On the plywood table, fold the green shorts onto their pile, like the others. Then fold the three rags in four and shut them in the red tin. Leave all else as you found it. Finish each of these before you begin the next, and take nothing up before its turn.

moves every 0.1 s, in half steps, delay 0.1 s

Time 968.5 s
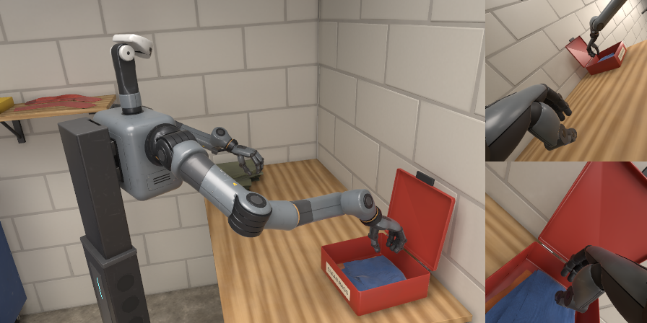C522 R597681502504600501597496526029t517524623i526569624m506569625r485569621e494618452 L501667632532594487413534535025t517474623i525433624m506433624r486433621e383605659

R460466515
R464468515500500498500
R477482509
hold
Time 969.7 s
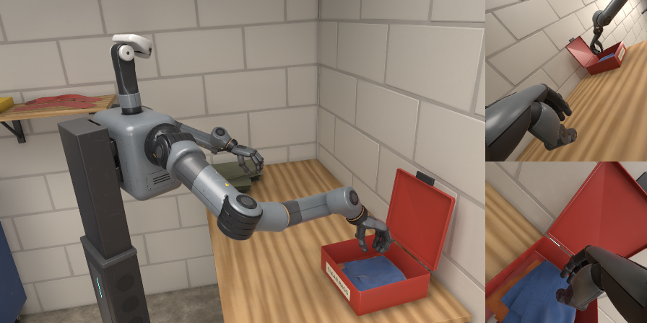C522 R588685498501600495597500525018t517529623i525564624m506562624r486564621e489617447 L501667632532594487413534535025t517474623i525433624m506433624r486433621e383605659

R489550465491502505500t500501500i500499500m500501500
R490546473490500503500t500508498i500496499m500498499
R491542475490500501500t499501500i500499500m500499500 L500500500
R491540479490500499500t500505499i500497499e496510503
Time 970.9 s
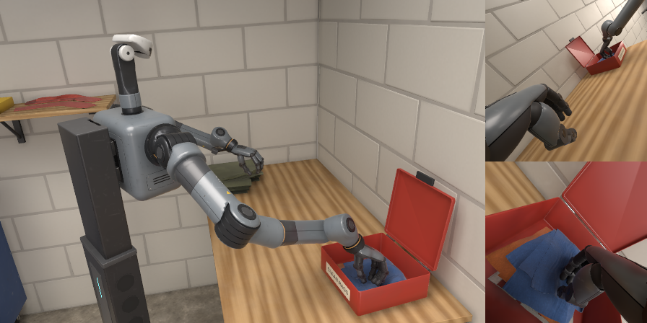C522 R584704490499599483597505524012t517533624i525561625m506561625r486561621e487624450 L501667632532594487413534535025t517474623i525433624m506433624r486433621e383605659

R496500513
R496500515
R496500515
R498500512
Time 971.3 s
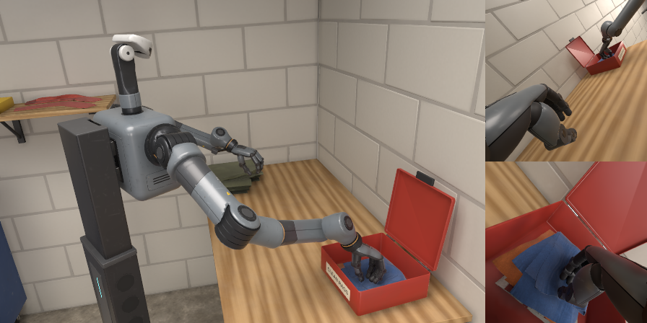C522 R583704493499599483597505524012t516532624i525561625m506561625r486561621e487625451 L501667632532594487413534535025t517474623i525433624m506433624r486433621e383605659

R498500512
R496500513
R496500513
R496500513
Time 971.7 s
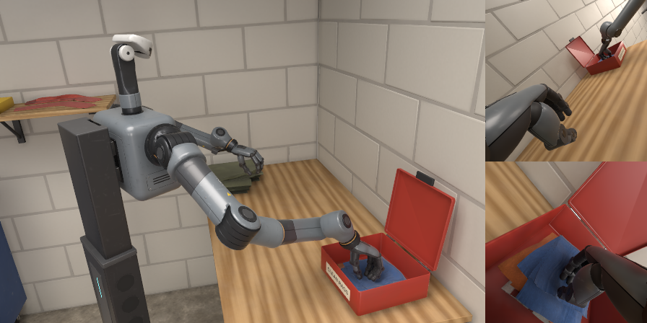C522 R583704496499599483597505524012t516532624i525561625m506561625r486561621e488626452 L501667632532594487413534535025t517474623i525433624m506433624r486433621e383605659

R498498512
R499486508
R499472506
R501466504
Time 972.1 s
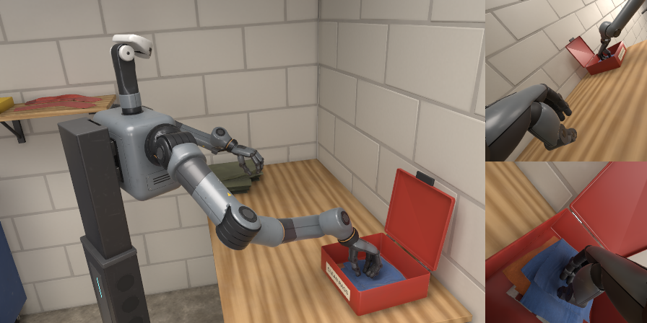C522 R582701498499599483597505524012t516532624i525561625m506561625r486561621e488625451 L501667632532594487413534535025t517474623i525433624m506433624r486433621e383605659

R501464504
R503454508506498499500
R506444513514496496500
R508440515516496496500
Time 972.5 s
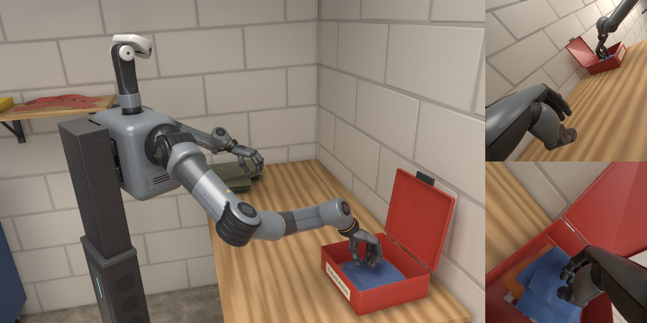C522 R583692500500599488597503526012t516532624i525561625m506561625r486561621e488621448 L501667632532594487413534535025t517474623i525433624m506433624r486433621e383605659

R508440515516496498500
R508438515516494498500e502468486
R508442515514494496500e500468486
R505464509508498497500e501480492
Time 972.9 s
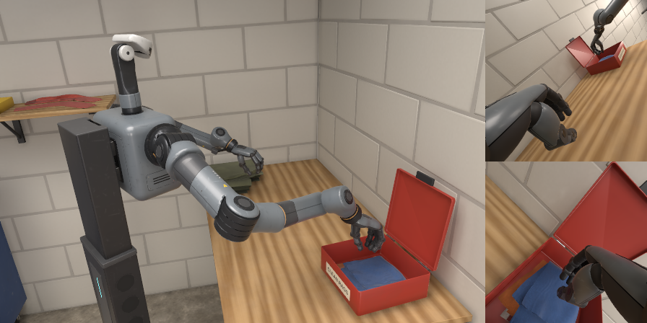C522 R585679504503600499596497529012t516532624i525561625m506561625r486561621e488615445 L501667632532594487413534535025t517474623i525433624m506433624r486433621e383605659

R501488504504500499500
R500500500
hold
hold
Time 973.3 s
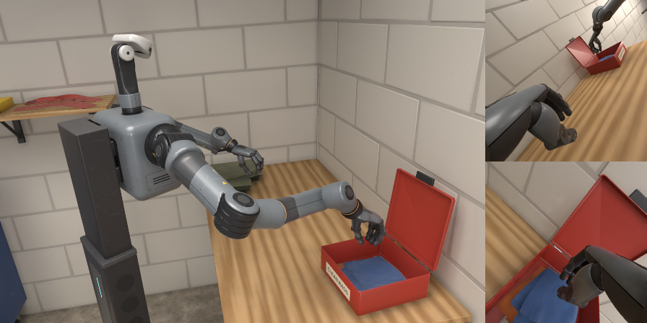C522 R585677504503600501596496529012t516532624i525561625m506561625r486561621e488614445 L501667632532594487413534535025t517474623i525433624m506433624r486433621e383605659

hold
R502472500501502496500t500497500i500503500m500503500r500503500
R506446499501504492500
R508434501501504492500m500503500
R508434501503502492500
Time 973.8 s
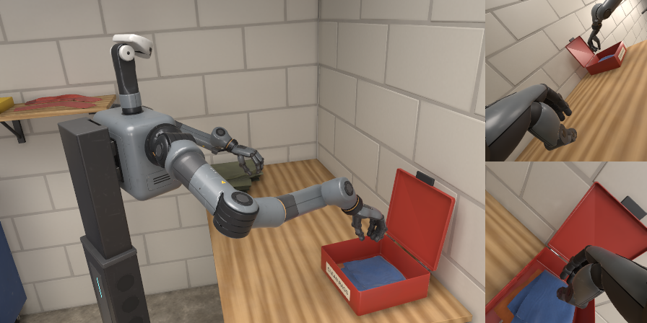C522 R586670504507600501596493528017t516530624i525564625m506563625r486564621e487611443 L501667632532594487413534535025t517474623i525433624m506433624r486433621e383605659

R506436501503504492500
R506434501503504492500
R508436499503504492500
R508436499503504492500
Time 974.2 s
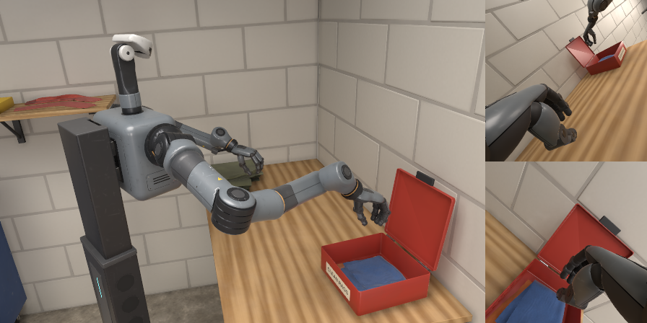C522 R588656504514599503596486525018t516529624i525564625m506564625r486564621e486608441 L501667632532594487413534535025t517474623i525433624m506433624r486433621e383605659

R508436501503504492500
R510436503501504492500e501480496
R521444503501504492500
R531452504501504492500
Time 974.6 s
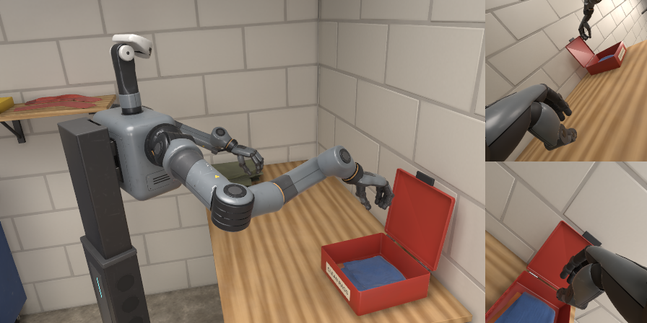C522 R591642505520598504595479522018t516529624i525564625m506564625r486564621e487604441 L501667632532594487413534535025t517474623i525433624m506433624r486433621e383605659

R537454505501506492500
R539454507501506492500
R539456505501506492500
R537454505503504492500
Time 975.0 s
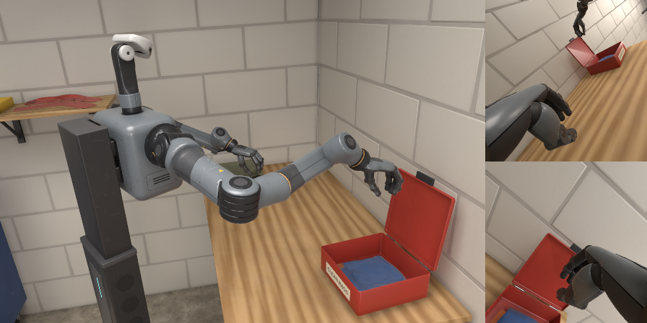C522 R599632506526596504595474518018t516529624i525564625m506564625r486564621e492601445 L501667632532594487413534535025t517474623i525433624m506433624r486433621e383605659

R537454503503504494500
R537456503501506494500
R537454505501506492500
R539458505501506492500
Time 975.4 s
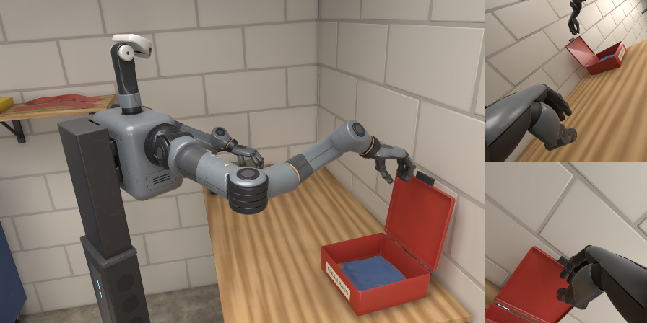C522 R607623506531595504594469514018t516529624i525564625m506564625r486564621e497598448 L501667632532594487413534535025t517474623i525433624m506433624r486433621e383605659

R547474506
R557494506500504498500
R564504510
R564506510500504498500
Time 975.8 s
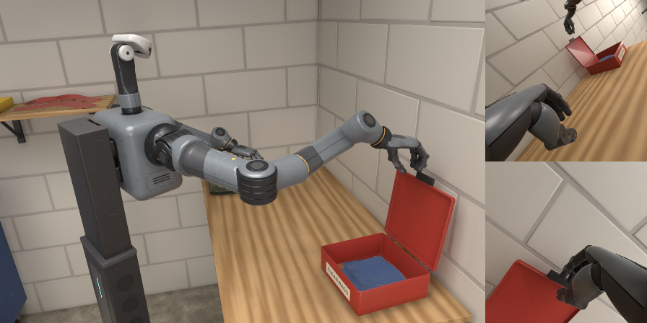C522 R618618507533594503594466510018t516529624i525564625m506564625r486564621e505598457 L501667632532594487413534535025t517474623i525433624m506433624r486433621e383605659

R562506510
R556506509502502500500
R533502506
R510502503 L498500500
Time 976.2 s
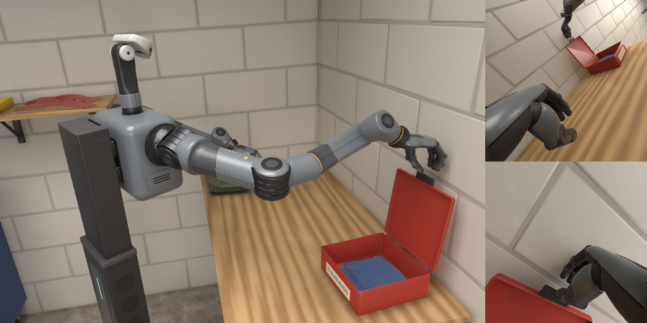C522 R631619509533594503594466508018t516529624i525564625m506564625r486564621e512601468 L501667632532594487413534535025t517474623i525433624m506433624r486433621e383605659

R502502498
R502502500
R502504500498500500500t500502500i500499500m500501500r500498500
R500510498i500498500m500500501
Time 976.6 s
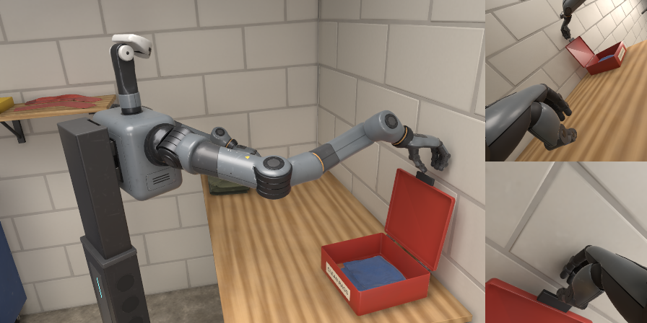C522 R631619509534594503594466508017t516529624i525564625m506562624r486564621e512601468 L501667632532594487413534535025t517474623i525433624m506433624r486433621e383605659

R499518496500500502500
R501522496501500504500
R499524494m500499500
R499526492499500504500 L502500500
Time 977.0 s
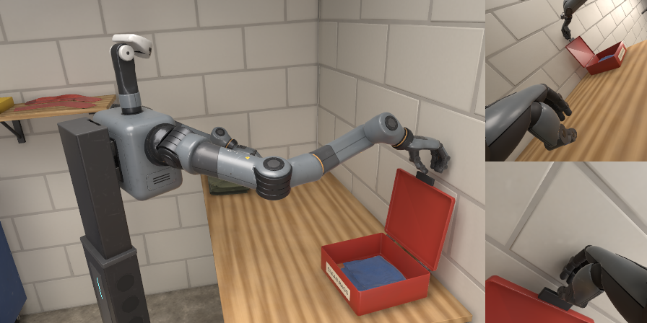C522 R631621509534594503594466508012t517534623i525562625m506562625r486562621e512602468 L501667632532594487413534535025t517474623i525433624m506433624r486433621e383605659

R501530494t500495501m500500499
R505532493499502506500t499492502
R505536493t498490503
R503538496499500506500t497487504 L506502497
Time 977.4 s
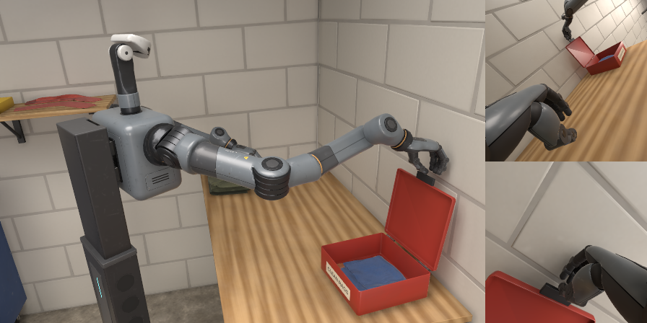C522 R630622508532595503594468508006t519540621i525562625m506562624r486562621e512602468 L501667633532594487413535535025t517474623i525433624m506433624r486433621e383605659

R503540496497500506500t496484504
R505540493t496480505
Rt495477505
Rt494474505
